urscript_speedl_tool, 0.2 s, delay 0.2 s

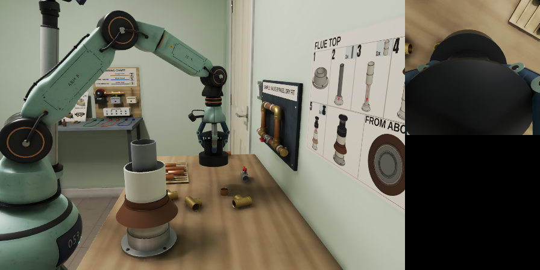R 38 265 991, 0 100 0, -2 0 100, 63, tips 0 -46 146, 31 18 146, -31 17 146. Base. Camera 429, 0 22 98, 100 1 0

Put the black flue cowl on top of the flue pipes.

speedl(in_tool([0.093, -0.166, -0.138, 0.00, 0.00, 0.00]), a=5)
rq_move(169)
set_thumb([0.000, 0.000, 0.000])
set_index([0.000, 0.000, 0.000])
set_middle([0.000, 0.001, -0.005])
set_base([0.000, 0.000, 0.00])
